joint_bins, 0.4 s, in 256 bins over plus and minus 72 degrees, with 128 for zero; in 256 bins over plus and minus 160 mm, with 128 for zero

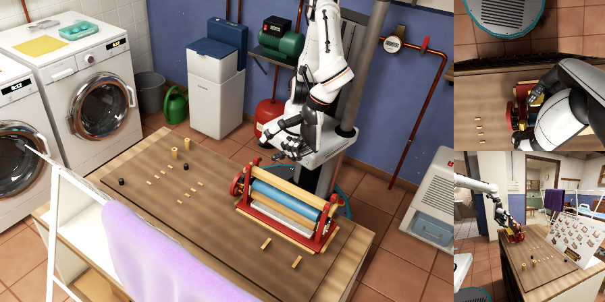R joints -43 0 102 -44 88 -129, 494 219 192, 72 -40 -56, -50 26 -83, 41, tips 22 21 177, 22 106 178, 9 62 105, -14 57 94, -30 55 85. Torso joints 385. Base. Camera 1182 786 909, -51 -57 -64, -76 65 2

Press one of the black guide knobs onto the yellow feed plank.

148 138 108 136 148 118 37 128 138 128 128 120 127 128 128 127 128 128 128 128 128 128 128 128 128 128
